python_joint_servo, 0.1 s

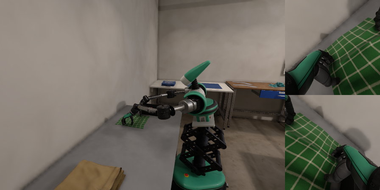R joints 89 4 -81 62 44 -68 58, 667 70 15, 1 1 -100, 100 8 1, 68, tips 15 3 124, 21 86 125, 4 88 125, -13 86 122, -28 87 110. L joints 100 55 -98 88 60 -53 50, 658 285 15, 1 0 -100, -100 -9 -1, 58, tips 15 -9 124, 21 -81 125, 4 -84 125, -13 -82 121, -28 -84 109. Torso joints 167. Base. Camera 23 1377 681, 38 -88 -29, -92 -40 -1
right.servo_j([1.561, 0.076, -1.416, 1.086, 0.764, -1.187, 1.016])
right.gripper.move(0.068)
right.move_thumb(0.015, 0.003, 0.124)
right.move_index(0.021, 0.086, 0.125)
right.move_middle(0.004, 0.088, 0.125)
right.move_ring(-0.013, 0.086, 0.122)
right.move_little(-0.028, 0.087, 0.110)
left.servo_j([1.752, 0.960, -1.706, 1.538, 1.054, -0.918, 0.876])
left.gripper.move(0.058)
left.move_thumb(0.015, -0.009, 0.124)
left.move_index(0.021, -0.081, 0.125)
left.move_middle(0.004, -0.084, 0.125)
left.move_ring(-0.013, -0.082, 0.121)
left.move_little(-0.028, -0.084, 0.109)
torso.move(0.167)
base.move(0.000, 0.000, 0.000)

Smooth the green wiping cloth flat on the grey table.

right.servo_j([1.555, 0.074, -1.419, 1.079, 0.764, -1.183, 1.015])
right.gripper.move(0.078)
right.move_thumb(0.015, -0.001, 0.124)
right.move_index(0.021, 0.089, 0.126)
right.move_middle(0.004, 0.095, 0.126)
right.move_ring(-0.013, 0.090, 0.122)
right.move_little(-0.028, 0.090, 0.109)
left.servo_j([1.745, 0.961, -1.709, 1.537, 1.047, -0.910, 0.882])
left.gripper.move(0.064)
left.move_thumb(0.016, -0.005, 0.124)
left.move_index(0.021, -0.082, 0.125)
left.move_middle(0.004, -0.086, 0.125)
left.move_ring(-0.013, -0.083, 0.121)
left.move_little(-0.028, -0.085, 0.109)
